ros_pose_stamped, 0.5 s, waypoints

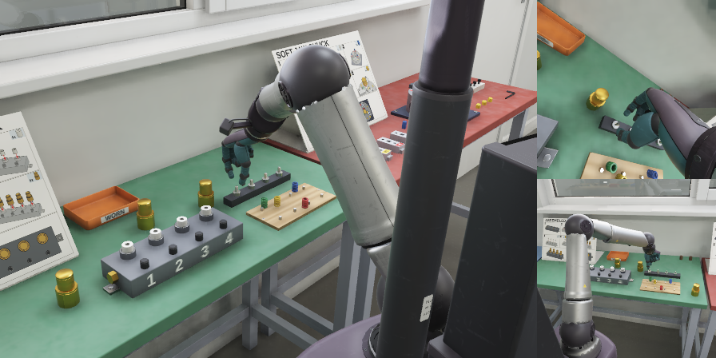R 644 -5 66, -1 0 -100, 99 14 -1, 15, tips 15 26 124, 15 69 126, 7 43 74, -10 40 66, -21 39 59. Base. Camera -397 541 644, 77 -47 -44, -51 -86 2
pose: {position: {x: 0.6439, y: -0.0054, z: 0.0659}, orientation: {x: -0.655, y: -0.755, z: 0.002, w: 0.002}}
gripper: {position: 0.0154}
thumb: {thumb_x: 0.0150, thumb_y: 0.0256, thumb_z: 0.1240}
index: {index_x: 0.0146, index_y: 0.0685, index_z: 0.1256}
middle: {middle_x: 0.0067, middle_y: 0.0434, middle_z: 0.0739}
ring: {ring_x: -0.0100, ring_y: 0.0403, ring_z: 0.0662}
little: {little_x: -0.0214, little_y: 0.0392, little_z: 0.0591}
base: {forward: 0.0000, left: 0.0000, turn_left: 0.000}

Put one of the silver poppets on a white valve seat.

pose: {position: {x: 0.6440, y: -0.0057, z: 0.0299}, orientation: {x: -0.656, y: -0.755, z: 0.002, w: 0.000}}
gripper: {position: 0.0153}
thumb: {thumb_x: 0.0152, thumb_y: 0.0261, thumb_z: 0.1240}
index: {index_x: 0.0144, index_y: 0.0683, index_z: 0.1256}
middle: {middle_x: 0.0066, middle_y: 0.0436, middle_z: 0.0732}
ring: {ring_x: -0.0100, ring_y: 0.0401, ring_z: 0.0655}
little: {little_x: -0.0212, little_y: 0.0392, little_z: 0.0591}
base: {forward: 0.0000, left: -0.0001, turn_left: 0.000}
